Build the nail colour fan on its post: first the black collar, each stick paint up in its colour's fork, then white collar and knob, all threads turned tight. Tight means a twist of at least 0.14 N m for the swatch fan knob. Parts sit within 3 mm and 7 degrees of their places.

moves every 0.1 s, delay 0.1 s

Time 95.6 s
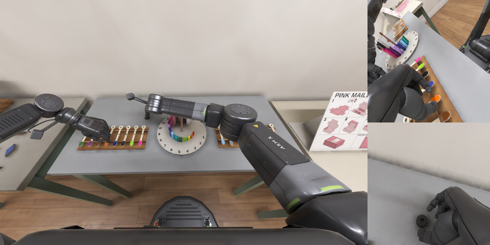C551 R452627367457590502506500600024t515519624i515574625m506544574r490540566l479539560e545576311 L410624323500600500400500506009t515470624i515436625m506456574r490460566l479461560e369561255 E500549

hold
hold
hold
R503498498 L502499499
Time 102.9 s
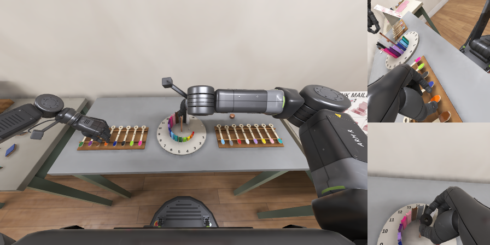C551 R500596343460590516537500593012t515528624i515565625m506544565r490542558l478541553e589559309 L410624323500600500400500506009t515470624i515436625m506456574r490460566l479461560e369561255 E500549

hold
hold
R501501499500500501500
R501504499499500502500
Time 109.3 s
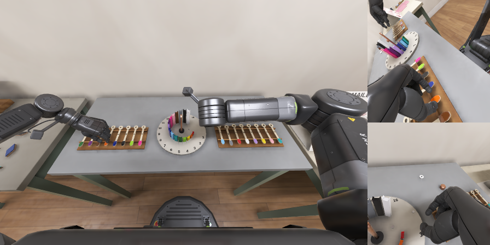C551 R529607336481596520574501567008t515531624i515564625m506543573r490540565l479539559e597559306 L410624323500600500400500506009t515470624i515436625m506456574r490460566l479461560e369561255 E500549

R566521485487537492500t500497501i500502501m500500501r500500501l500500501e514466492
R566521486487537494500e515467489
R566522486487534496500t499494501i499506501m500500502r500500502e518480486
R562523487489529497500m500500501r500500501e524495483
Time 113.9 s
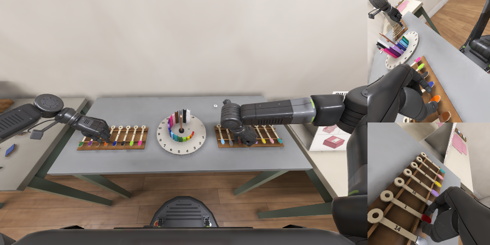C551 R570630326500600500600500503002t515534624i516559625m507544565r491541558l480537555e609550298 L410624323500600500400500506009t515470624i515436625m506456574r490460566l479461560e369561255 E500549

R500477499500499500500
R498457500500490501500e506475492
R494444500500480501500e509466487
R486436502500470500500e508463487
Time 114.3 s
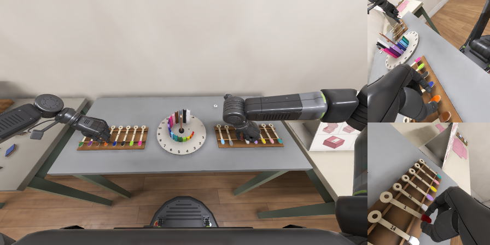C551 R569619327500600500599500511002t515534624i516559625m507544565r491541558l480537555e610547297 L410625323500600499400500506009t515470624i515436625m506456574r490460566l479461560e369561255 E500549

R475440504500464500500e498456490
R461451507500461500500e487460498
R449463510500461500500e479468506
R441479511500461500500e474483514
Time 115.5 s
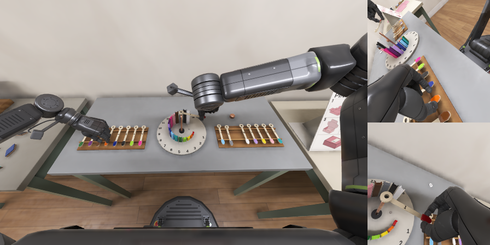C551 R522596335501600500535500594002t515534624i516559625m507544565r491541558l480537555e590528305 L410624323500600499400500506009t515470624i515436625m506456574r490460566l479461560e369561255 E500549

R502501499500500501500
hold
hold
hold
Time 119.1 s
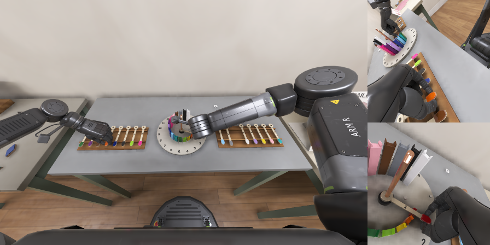C551 R522629336500600500536500593005t515532624i516561625m507544565r491541558l480537555e585548311 L410630323500600500400500505005t515467624i515438625m506456574r490460566l479461560e369562256 E500549

Lt501494498i501505498m500500499r500500499l500500499
Lt501490496i501509496m500500497r500500497l501500497
Lt502488496i502511496
Rr500500501 Lm500500497r500500497
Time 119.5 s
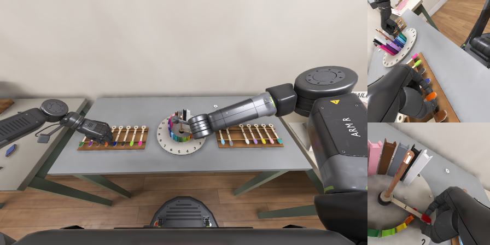C551 R522629336500600500536500593006t515532624i516562625m507544565r491541558l480537555e585548311 L410630323500600500400500505003t515466624i516440625m506456573r490460565l479461558e369562256 E500549

Rm500500501 Lt501489497m500500497r500500497l501500497
Rl500500501 Lm500500497
Rt500499500i499501500m500501503r500500503 Lm500500497r500500497
Rm500500504r499500504l500500501 Lm500500497l501501500
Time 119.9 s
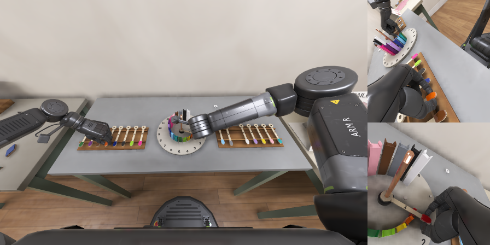C551 R522629336500600500536500593006t515532624i516562625m507544566r491541559l480537556e585548311 L410630323500600500400500505003t515466624i516440625m506456570r490460561l479461555e369562256 E500549

Rt500498500i499501500m500500504l500500501
Rm500501504r499501503
Ri500501500m500501503r500500502l500501501 Ll501501501
Rm500500502r500500502
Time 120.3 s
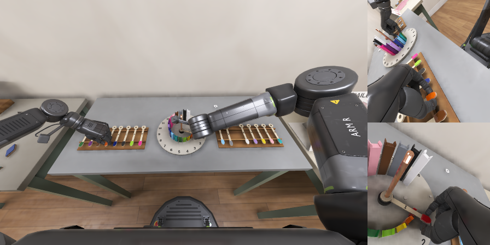C551 R522629336500600500536500593008t515530624i515563625m507544570r490541563l479537557e585548311 L410630323500600500400500505003t515466624i516440625m507456567r491460560l480462555e369562256 E500549

Rm499500502r500500502l500501501
Rt500500501r500500502
Rm500500502l500501501
hold
Rm500499501l500501501
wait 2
R501494499 L501489499
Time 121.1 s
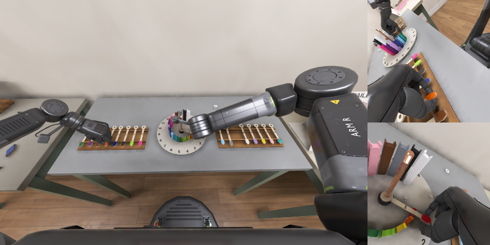C551 R522629336500600500536500593009t515530625i516564625m506543574r490541566l478539559e585548311 L410630323500600500400500505003t515466624i516440625m507456567r491460560l480462555e369562256 E500549

R501489499 L502476499
R501482499 L506454499500497500500
R504478499500498500500 L513438499500493500500
R521479497500490500500e530483486 L529432500500487500500
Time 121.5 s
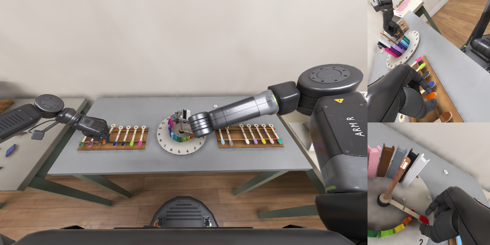C551 R522626335500600500536500593009t515530625i516564625m506543574r490541566l478539559e586546310 L411622323500600500400500504003t515466624i516440625m507456567r491460560l480462555e369560255 E500549

R541485495500480500500e555483472 L545439501500483500500
R552492494500470500500e571486457 L562453502500480500500
R551496494500463501500e573492446 L573467503499479500500
R548499493500460500500e570503438 L579483503499479500500e509498530
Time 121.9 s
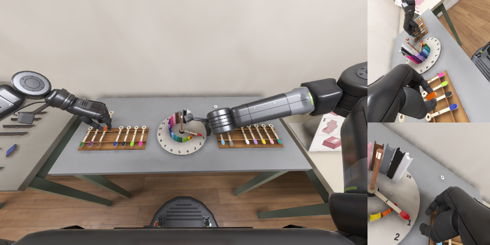C551 R534620335500600500514500599009t515530625i516564625m506543574r490541566l478539559e604540301 L426599324500600501401500483003t515466624i516440625m507456567r491460560l480462555e369556255 E500549

R545499493500460500500e561508435 L577491503500479499500
R541498495500464500500e546507441 L570495502500481499500
R537499496500467500500e531500452 L563499502500483499500
R533499496500470500500e520496463 L558500503500485499500
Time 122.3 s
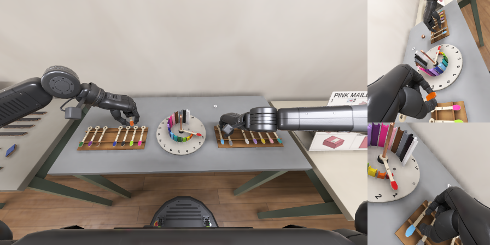C551 R551620332500600499463501593009t515530625i516564625m506543574r490541566l478539559e626541278 L454594325499600500409500458003t515466624i516440625m507456567r491460560l480462555e372554268 E500549

R530499497501473500500e513495472 L552499503500487499500
R528500498500476500500e511505477 L547500502500488500500
R527500497500477500500e511513478 L544500501500488500500
R527499496500476500500e509519482 L547499501501487500500
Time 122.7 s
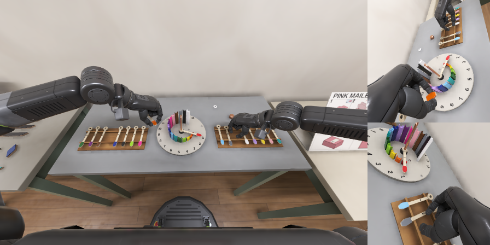C551 R563620331500600500432500574009t515530625i516564625m506543574r490541566l478539559e633541265 L475595327500600500418500442003t515466624i516440625m507456567r491460560l480462555e383553284 E500549

R529499496500473500500e508520485 L551498502501486499500
R532500496500471500500 L556499502500485500500
R537501495500467500500 L561500503500486500500
R541499495500463500500 L567499503500488500500
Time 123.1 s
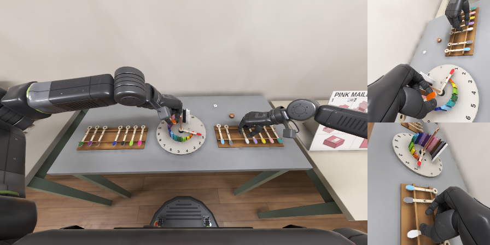C551 R575619330500600499412501547009t515530625i516564625m506543574r490541566l478539559e636547259 L495593327500600500430500429003t515466624i516440625m507456567r491460560l480462555e399550300 E500549

R546501494500461500500 L557502502500491499500
R548503494500464500500 L539504501
R538507494500476500500 L517506500
R522510496500488500500 L504505499
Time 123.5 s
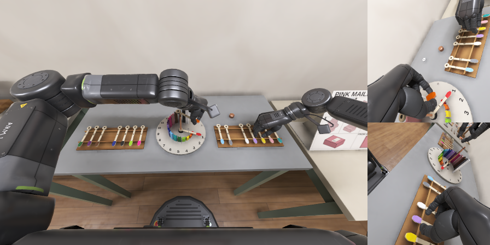C551 R592620328500600500400500501009t515530625i516564625m506543574r490541566l478539559e634550260 L516594328500600499439499420003t515466624i516440625m507456567r491460560l480462555e421550311 E500549

R509509497500496499500
hold
R501501499
hold
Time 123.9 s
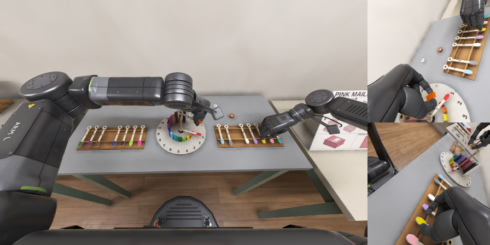C551 R599624327500600500401500490009t515530625i516564625m506543574r490541566l478539559e635551262 L518596329500600500439500420003t515466624i516440625m507456567r491460560l480462555e423551311 E500549

hold
hold
R498498499
R497497499 L497499499
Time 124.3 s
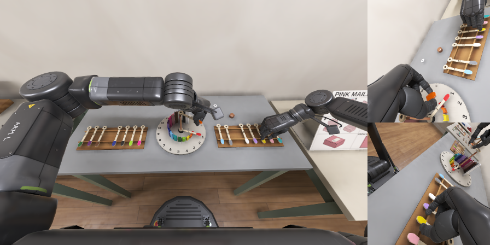C551 R599624327500600500400500490009t515530625i516564625m506543574r490541566l478539559e634551262 L518596329500600500439500421003t515466624i516440625m507456567r491460560l480462555e423551311 E500549

R497497499
hold
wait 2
L499501498
L498503498
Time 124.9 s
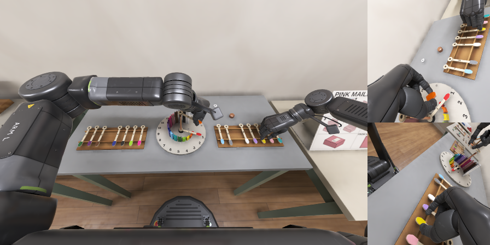C551 R598624327500600500400500490009t515530625i516564625m506543574r490541566l478539559e634551262 L517596329500600500439500421003t515466624i516440625m507456567r491460560l480462555e422551311 E500549

L498505499
L498505499
L499505499
L499505499
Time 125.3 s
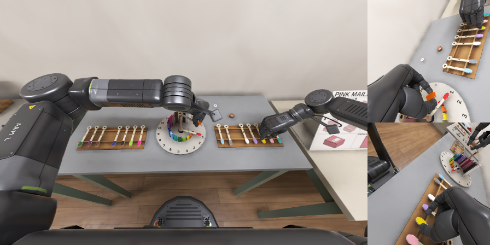C551 R598624327500600500400500490009t515530625i516564625m506543574r490541566l478539559e634551262 L517598328500600500439500421003t515466624i516440625m507456567r491460560l480462555e422553311 E500549

hold
hold
hold
Rt500498500i499502501 L498511499e499503499
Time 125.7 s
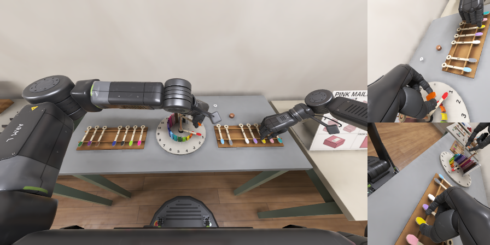C551 R598624327500600500400500490009t515530625i516564625m506543574r490541566l478539559e634551262 L517599328500600499439500421003t515466624i516440625m507456567r491460560l480462555e422554311 E500549

Re500502499 L498523499501501500500
Ri500501500 L498532499
R499501499 L498534499500501500500
R499503499 L499532499
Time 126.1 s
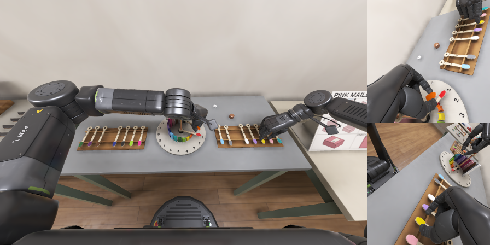C551 R598624327500600500400500490011t515528625i515566626m506543574r490541566l478539559e634552262 L517607329500600500439500421003t515466624i516440625m507456567r491460560l480462555e422558311 E500549

R499508498 L499532499
R499511498 L499532499e502517498
R499511499 L499530499
R499508499 L499523498
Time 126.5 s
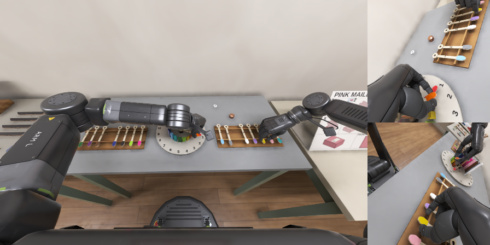C551 R598627327500600500400500490011t515528625i516565625m506543574r490541566l478539559e634552262 L517620329500600500438500421003t515466624i516440625m507456567r491460560l480462555e422566310 E500549

R499505499 L499514498
L499505499
hold
hold
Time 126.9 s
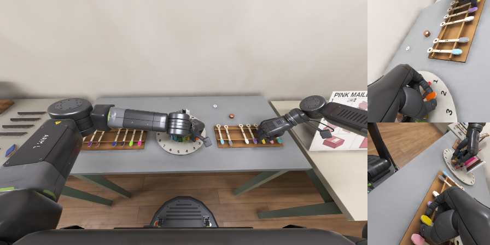C551 R598630327500600500400500490011t515528625i516565625m506543574r490541566l478539559e634553263 L517627328500600500438500421003t515466624i516440625m507456567r491460560l480462555e422570309 E500549

hold
Rt500506500i500496500 Lt501495499i501505499l500501500
L500499500t501500500i500501500l500500501
Rt500506500i500496500 Lt500501500i500499500l500499500
Rt500506500i500495500 Lt500502500i500499500l500499500
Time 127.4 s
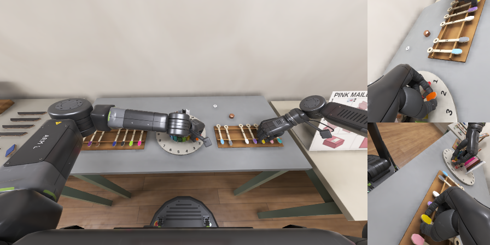C551 R598630327500600500400500490005t515533625i516562625m506543574r490541566l478539559e634553263 L517627329500600500438500421004t515467624i516439625m507456567r491460560l480463556e422570309 E500549

Rt500502500i500499500 Li500499500
Rt501506498i501495498m500500499r500500499
Rt501510496i501490496m500500497r500500497l501500497
Rt502513495i502488496
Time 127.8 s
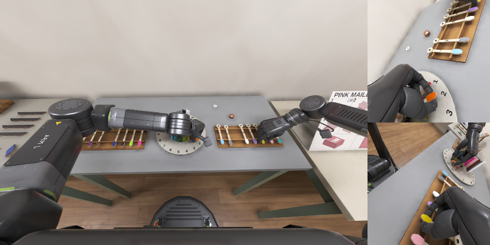C551 R598630327500600500400500490003t515534625i516561625m506543574r490541566l478539559e634553263 L517627329500600500438500421006t515468624i516438625m507456567r491460559l479462555e422570309 E500549

Rt501512496m500500497r500500497
Rm500500497r500500497l501500498
Rm500500497l501500498
Rm500500497r500500497l500500498
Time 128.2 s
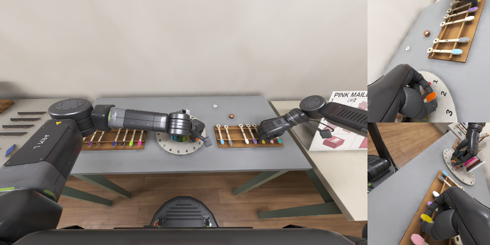C551 R598630327500600500400500490002t515535624i516561625m506544570r490541562l479539556e634553263 L517627329500600500438500421006t515468624i516438625m507456567r491460559l479462555e422570309 E500549

hold
Rm500500497r500500498l501499500
hold
hold
Rl501499501
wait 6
R499489499 L499494499
R498477499 L499489499
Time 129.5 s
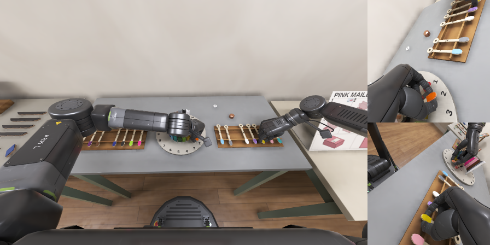C551 R598630327500600500400500490002t515535624i516561625m506544566r490540560l480538555e634553263 L517627329500600500438500421006t515468624i516438625m507456567r491460559l479462555e422570309 E500549

R495456499500498500500 L499481499
R489442498500496500500 L496476499500501500500
R475435498500492500500 L483466498500506500500
R459439497500490500500e494481510 L467460497500512500500e462470489
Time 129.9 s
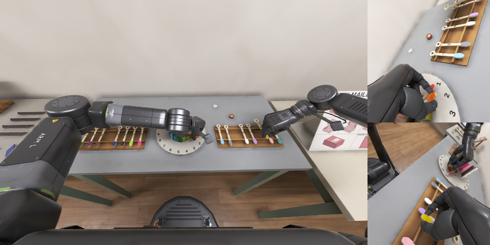C551 R597616327500600500401500488002t515535624i516561625m506544566r490540560l480538555e635550261 L517621329500600500438500422006t515468624i516438625m507456567r491460559l479462555e421567310 E500549

R443451497500488500500e490480520 L448469496500518500500t500501500m500500502r500500502l500500502e443473477
R433464497500488500500e486481527 L435485496500523500500t500502500i499499500m500502504l500499503e432483464
R427480496499488500500e482486534 L428500495499526500500e432492455
R425488496500488500500e477487539 L428506495500527500500i499499500m500501504r500500502l500499503e440497451
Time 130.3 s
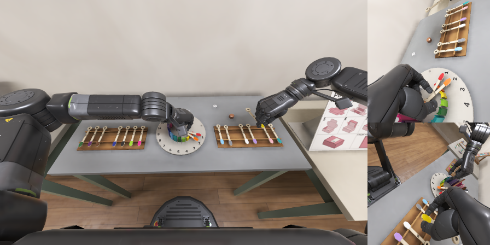C551 R574596326500600500404500471002t515535624i516561625m506544566r490540560l480538555e630542270 L496611327500600500420500440007t515469624i516437625m507457569r491460561l479462557e396557297 E500549

R423496496500488500500e472488543 L428511494500528500500i500499500e447499449
R423498496500488501500e466490545 L428512494500528500500r500500502
R423499496500488501500e460491546 L428512495500527500500m500499502r500500502
R424499496500489501500e455493545 L428513495499527500500
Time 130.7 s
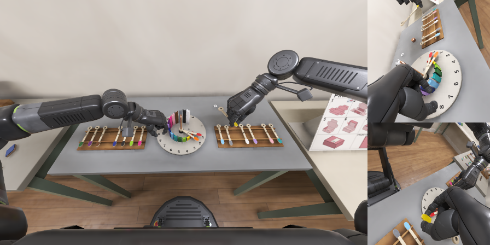C551 R545594325500600500410500456002t515535624i516561625m506544566r490540560l480538555e617537288 L469614325500600500404500472008t515470624i515436625m507458572r491460563l479461559e378557278 E500549

R427499496500490500500e452492541 L431514495500524500500r500500502
R431500496500492501500e451493536 L437515495500521500500
R449502496e462496525 L456516496500513500500
R468505497e476501515 L476516497
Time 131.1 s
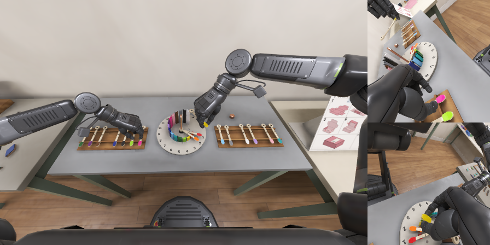C551 R517594323501600499416500445002t515535624i516561625m506544566r490540560l480538555e600535302 L443620324501600500400501501009t515470624i515436625m507457574r491460566l479461560e373559267 E500549

R488505499501500501500e491503506 L492511498
R498505499
hold
hold
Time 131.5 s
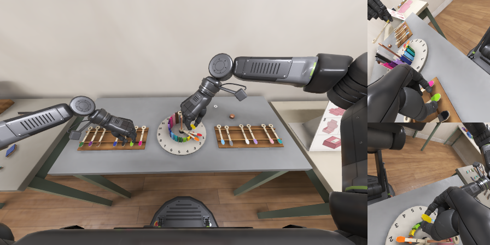C551 R512596323500600500417500445002t515535624i516561625m506544566r490540560l480538555e597536304 L439625323501600500400501504009t515470624i515436625m507457574r491460566l479461560e373560266 E500549

hold
hold
hold
R503499499 L502498499
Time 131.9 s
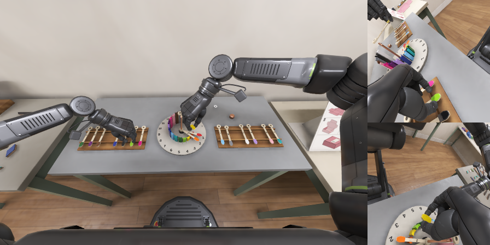C551 R512597323500600500417500445002t515535624i516561625m506544566r490540560l480538555e597536304 L439625324501600500400501504009t515470624i515436625m507457574r491460566l479461560e373560266 E500549

R504500499 L504498499
hold
hold
hold
